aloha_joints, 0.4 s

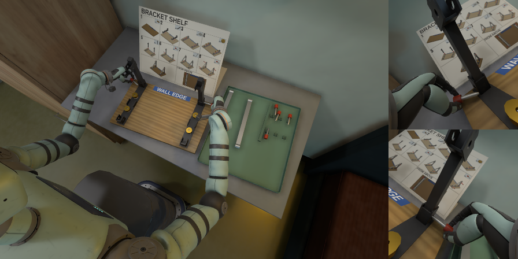R joints 42 24 -18 78 48 -56 35, 653 -143 40, 21 33 -92, 96 13 26, 4, tips 13 27 104, 14 50 105, 5 38 54. L joints 28 16 12 91 48 -72 22, 606 288 39, 26 -27 -93, -96 -6 -26, 2, tips 9 -29 104, 16 -50 105, 6 -37 53. Torso joints 235. Base. Camera 238 -307 833, 31 22 -92, 46 -89 -5
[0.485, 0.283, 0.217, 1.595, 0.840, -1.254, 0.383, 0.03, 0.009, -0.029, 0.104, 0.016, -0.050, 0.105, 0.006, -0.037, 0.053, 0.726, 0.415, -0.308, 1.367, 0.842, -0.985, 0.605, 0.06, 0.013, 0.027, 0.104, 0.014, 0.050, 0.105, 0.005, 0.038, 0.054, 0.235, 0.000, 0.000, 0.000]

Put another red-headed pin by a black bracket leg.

[0.486, 0.274, 0.210, 1.603, 0.827, -1.257, 0.394, 0.00, 0.017, -0.050, 0.096, 0.017, -0.028, 0.095, 0.006, -0.037, 0.054, 0.727, 0.403, -0.312, 1.371, 0.828, -0.989, 0.618, 0.00, 0.016, 0.043, 0.099, 0.016, 0.034, 0.099, 0.005, 0.038, 0.052, 0.235, 0.000, 0.000, 0.000]
